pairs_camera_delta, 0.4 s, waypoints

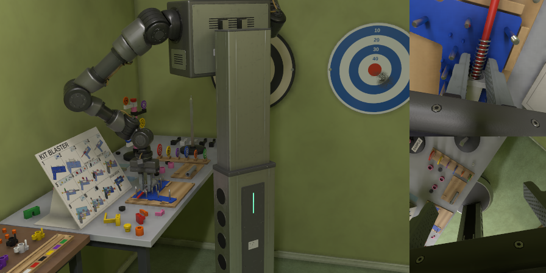R -17 -538 2363, 3 97 25, 87 -15 47, 110. L -239 209 1917, 3 97 25, -96 -5 28, 21. Base. Camera 716, -3 -97 -25

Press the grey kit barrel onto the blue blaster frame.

R: position x=+0 y=+0 z=+0 | L: position x=-2 y=-51 z=-13 rotation rx=+0.2 ry=+2.9 rz=+0.8 grip=+9 | base forward=+0 left=+0 turn_left=+0.0
